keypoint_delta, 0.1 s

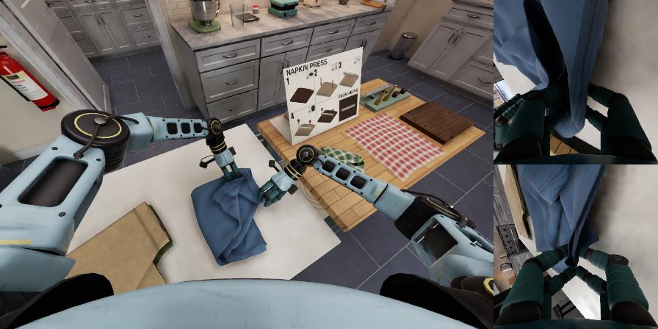R 64 570 246, -62 68 -39, 57 73 37, 0, tips 19 -10 130, 19 5 127, -19 5 128, -19 -5 128. L -53 579 346, 34 87 -37, -36 48 80, 0, tips 18 9 128, 19 -8 128, -19 -10 130, -19 7 128. Base. Head 0 54. Camera 621, 0 81 58, 100 0 0

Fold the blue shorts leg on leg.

R500497500t500522488i500474482m500473481r500527482 L499498500503497497500502504t501481490i500529481m500532478r500471480 B500500500 E499500
